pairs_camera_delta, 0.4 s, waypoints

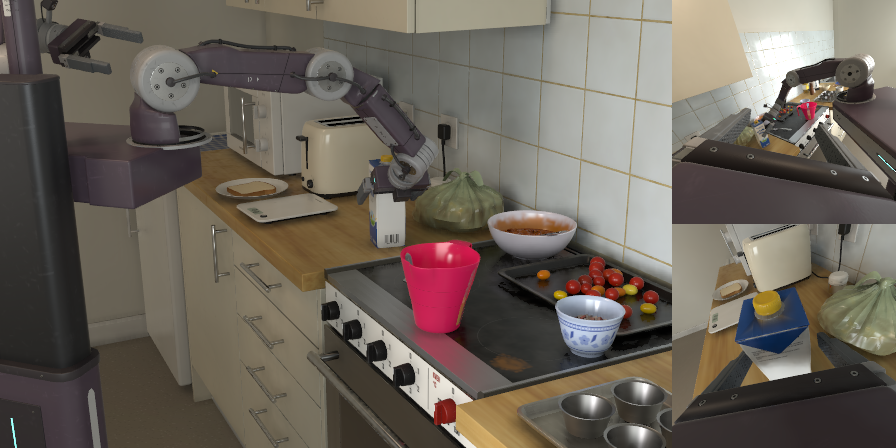R 114 -62 1957, -17 27 95, 98 -8 19, 110. L -451 -361 1849, 92 24 -33, -40 66 -64, 110. Camera 636, -2 -95 -30

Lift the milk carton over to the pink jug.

R: position x=-3 y=+5 z=+18 rotation rx=+0.1 ry=+0.2 rz=+0.0 grip=-26 | L: position x=+0 y=+0 z=+0 rotation rx=+0.0 ry=+0.0 rz=-0.1
